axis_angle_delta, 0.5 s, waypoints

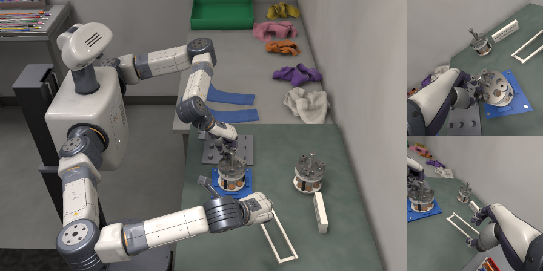R 559 -375 183, 0 31 -95, 82 54 18, 38, tips 14 20 125, 24 73 125, 6 73 125, -10 40 66, -22 39 60. L 491 -58 113, 0 0 -100, -98 -21 0, 1, tips 2 -36 125, 28 -58 126, 7 -45 71, -10 -41 64, -22 -40 58. Camera 495 -1082 1069, -6 76 -65, 100 4 -4

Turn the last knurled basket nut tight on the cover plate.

right position: 0.0 0.0 0.0; thumb: 0.0 0.0 0.0; index: 0.0 0.0 0.0; middle: 0.0 0.1 0.0; ring: 0.0 0.0 0.0; little: 0.1 0.1 -0.1
left position: 0.0 0.0 0.0; gripper: 1.3; thumb: 1.4 0.8 0.0; index: -1.3 -0.7 0.0; middle: 0.0 0.0 -0.1; ring: 0.0 0.0 0.0; little: 0.0 0.0 0.0
